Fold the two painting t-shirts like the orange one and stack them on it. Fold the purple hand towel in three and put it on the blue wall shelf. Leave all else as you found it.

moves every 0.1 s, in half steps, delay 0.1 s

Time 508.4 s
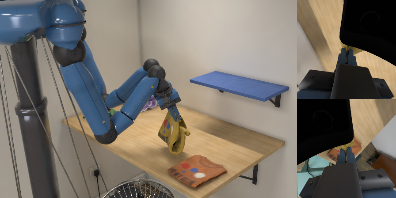C520 R525649597537593506591462515007e449644560 L520649627537593506409538485007e437643643

hold
hold
hold
hold
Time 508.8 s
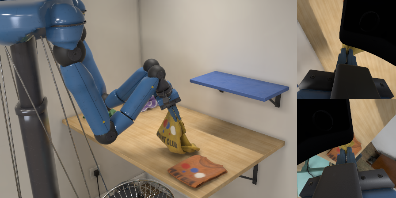C520 R525649597537593506591462515007e449644560 L520649627537593506409538485007e437643643

hold
hold
hold
hold
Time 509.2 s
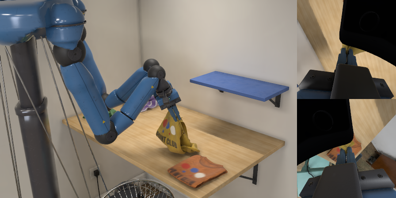C520 R525649597537593506591462515007e449644560 L520649627537593506409538485007e437643643

hold
hold
hold
hold
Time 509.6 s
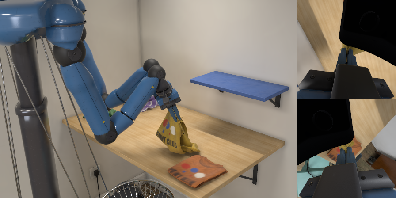C520 R525649597537593506591462515007e449644560 L520649627537593506409538485007e437643643

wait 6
R500496500 L500496500
R500488500e500488500 L500488500e500488500
R500476500e498474500 L500474500e500474500
R498464500e498464500 L498464500e500462500
R498454500e502460502 L498454500e502458498
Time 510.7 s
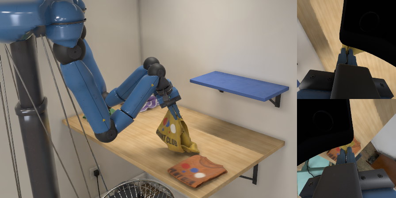C520 R525645597537593506591462515007e450639560 L520645627537593506409538485007e438638643

R498446500e506456502 L498448500e506456498
R500450500e504456502 L500450500e504456498
R500458500e500458500 L500456500e502458500
R500460500e500460500 L500460500e500460500
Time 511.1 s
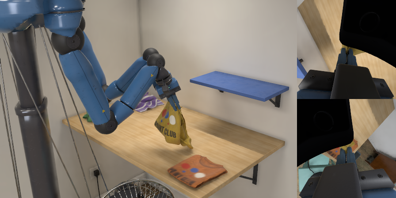C520 R525634597537593506591462515007e450629561 L520634627537593506409538485007e438629642

R500458500e500460500 L500458500e500460500
R500458500e500460500 L500458500e500458500
R498460498e498460498 L498458500e500460500
R498460498e498460498 L498460500e500460500
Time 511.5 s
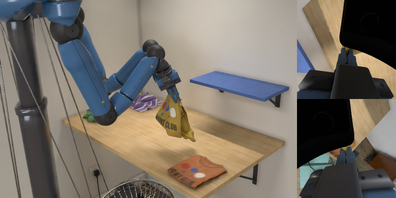C520 R525625597537593506591462515007e450621561 L520625627537593506409538485007e438620642

R500460500e500460500 L500462500e498460500
R500460500e500460500 L500462500e498460500
R500462500e498460500 L500462500e498460500
R500460500e500460500 L500458500e500458500
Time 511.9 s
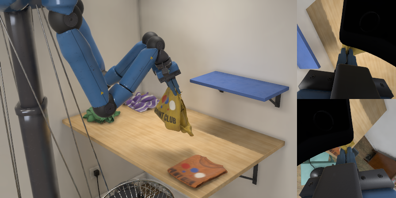C520 R525618597537593506591462515007e450614561 L520618627537593506409538485007e438613642

R500462500e498460498 L498460500e498460500
R498470500e494462496 L498470500e494462502
R498484500e494476496 L500484500e494476502
L500494500
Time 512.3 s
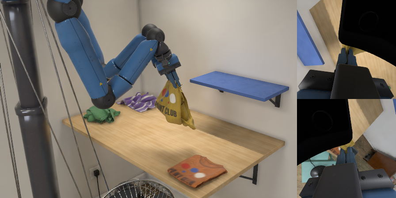C520 R525610597537593506591462515007e449604560 L520609627537593506409538485007e437603643

hold
hold
hold
hold
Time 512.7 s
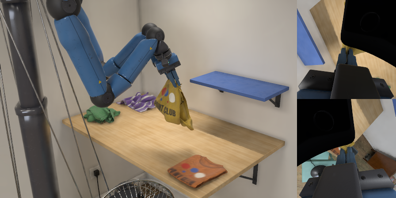C520 R525609597537593506591462515007e449604560 L520609627537593506409538485007e437603643

B500500503
B500500512
B500500525
B500500538
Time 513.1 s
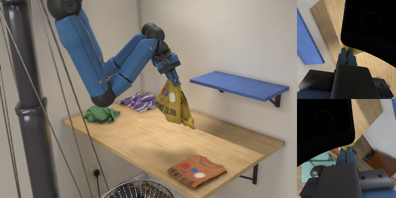C520 R525609600537593507591462517007e451604562 L519609630537593507409538482007e435603644

B500500550
B500500560
B500500566
B500500571
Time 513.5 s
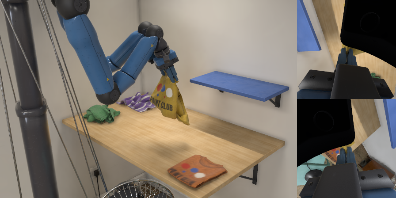C520 R522609621535593513587462532007e456604572 L512609650535593513413538468007e426603650

B500500573
B500500572
B500500567
B500500560
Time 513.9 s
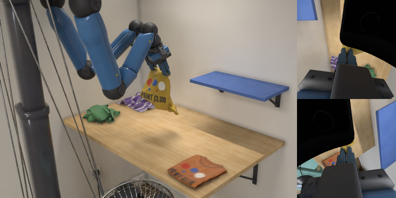C520 R514609648532593521578462550007e459604585 L497609673532593520422538450007e414603655

B500500550
R500498498 B500500539
B500500526
B500500512
